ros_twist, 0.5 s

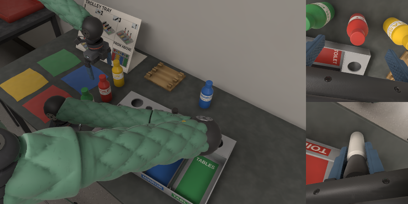R 345 25 66, 0 0 -100, -65 76 0, 30. L 637 130 199, 0 -1 -100, 100 9 0, 110. Base. Camera 121 -577 922, 52 41 -75, 62 -79 0

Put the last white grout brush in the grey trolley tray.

right_twist: {linear: {x: 0.001, y: 0.001, z: 0.025}, angular: {x: 0.00, y: 0.00, z: 0.00}}
right_gripper: {position: 0.000}
left_twist: {linear: {x: 0.000, y: 0.000, z: 0.000}, angular: {x: 0.00, y: 0.00, z: 0.00}}
left_gripper: {position: 0.110}
cmd_vel: {linear: {x: 0.000, y: 0.000}, angular: {z: 0.000}}
